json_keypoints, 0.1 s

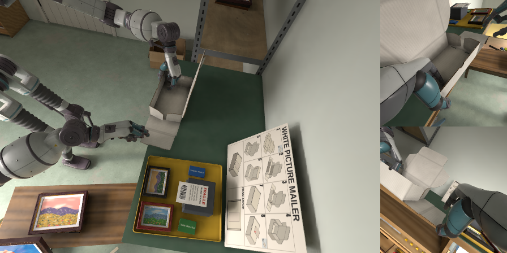R 641 -182 897, 59 17 -79, 77 18 61, 32, tips 22 21 153, 22 94 155, 9 54 93. L 683 167 879, -33 -10 -94, -79 57 22, 32, tips 21 -22 154, 22 -93 154, 8 -54 92. Base. Camera 819 -557 1692, 4 51 -86, 98 14 12
{"right": {"points": [570.1, -201.9, 991.3, 620.9, -186.2, 880.6, 661.1, -176.9, 912.8], "thumb": [21.7, 21.4, 153.0], "index": [21.7, 94.3, 154.5], "middle": [8.6, 54.0, 92.6]}, "left": {"points": [723.0, 178.0, 991.9, 663.0, 181.2, 884.9, 703.7, 151.8, 873.6], "thumb": [21.0, -21.5, 153.6], "index": [21.7, -92.7, 153.6], "middle": [8.4, -54.3, 92.5]}, "base": [0.0, 0.0, 0.000]}

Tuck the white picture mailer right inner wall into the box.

{"right": {"points": [585.5, -191.2, 957.8, 639.3, -176.8, 848.3, 679.0, -167.5, 881.6], "thumb": [22.4, 21.2, 153.0], "index": [20.8, 94.8, 154.6], "middle": [8.6, 54.0, 92.7]}, "left": {"points": [728.1, 175.6, 965.3, 656.0, 186.7, 864.0, 709.9, 147.8, 844.9], "thumb": [21.0, -21.6, 153.7], "index": [16.9, -127.9, 150.8], "middle": [8.4, -54.4, 92.5]}}
